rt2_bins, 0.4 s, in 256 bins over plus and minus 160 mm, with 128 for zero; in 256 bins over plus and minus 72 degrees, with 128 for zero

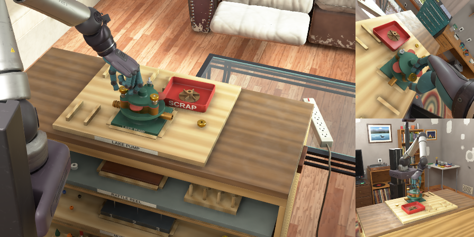R 494 -180 135, 0 10 -100, -4 -99 -10, 30, tips 15 24 124, 24 69 125, 6 69 126, -10 40 66, -21 39 60. Camera -941 -431 1107, 80 5 -60, 9 -100 3

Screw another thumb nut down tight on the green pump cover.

0 128 128 128 128 128 191 175 128 128 128 128 128 128 128 128 128 128 128 128 128 128 128
